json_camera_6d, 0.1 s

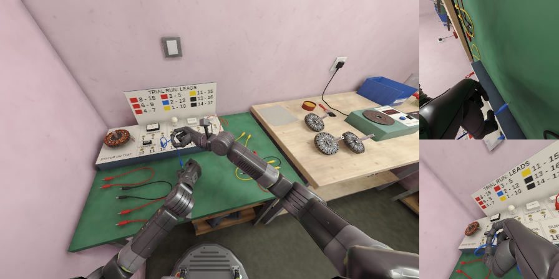R -159 10 573, -91 39 10, -21 -67 71, 0, tips 18 38 106, 22 51 108, 6 45 63, -10 43 56, -22 42 51. L -111 127 637, -56 -23 80, -82 29 -49, 11, tips 17 -29 106, 18 -66 108, 6 -43 74, -10 -40 66, -21 -39 60. Base. Head 0 45. Camera 1456, 0 -70 -71
{"right": {"position": [-0.159, 0.010, 0.573], "rotation": [-0.346, -0.630, -0.695, -0.212, -0.669, 0.713], "gripper": 0.000, "thumb": [0.018, 0.038, 0.106], "index": [0.022, 0.051, 0.108], "middle": [0.006, 0.045, 0.063], "ring": [-0.010, 0.043, 0.056], "little": [-0.022, 0.042, 0.051]}, "left": {"position": [-0.111, 0.127, 0.637], "rotation": [0.122, 0.928, 0.352, -0.822, 0.293, -0.488], "gripper": 0.011, "thumb": [0.017, -0.029, 0.106], "index": [0.018, -0.066, 0.108], "middle": [0.006, -0.043, 0.074], "ring": [-0.010, -0.040, 0.066], "little": [-0.021, -0.039, 0.060]}, "base": [0.000, 0.000, 0.000], "head": [-0.001, 0.784]}

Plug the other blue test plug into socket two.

{"right": {"position": [-0.158, 0.010, 0.573], "rotation": [-0.347, -0.631, -0.694, -0.211, -0.669, 0.713], "gripper": 0.000, "thumb": [0.018, 0.044, 0.103], "index": [0.021, 0.044, 0.103], "middle": [0.006, 0.045, 0.063], "ring": [-0.011, 0.042, 0.056], "little": [-0.021, 0.041, 0.052]}, "left": {"position": [-0.118, 0.125, 0.648], "rotation": [0.183, 0.944, 0.274, -0.852, 0.291, -0.436], "gripper": 0.011, "thumb": [0.018, -0.028, 0.106], "index": [0.018, -0.066, 0.108], "middle": [0.006, -0.043, 0.074], "ring": [-0.010, -0.040, 0.066], "little": [-0.021, -0.039, 0.060]}, "base": [0.000, 0.000, 0.000], "head": [-0.002, 0.784]}
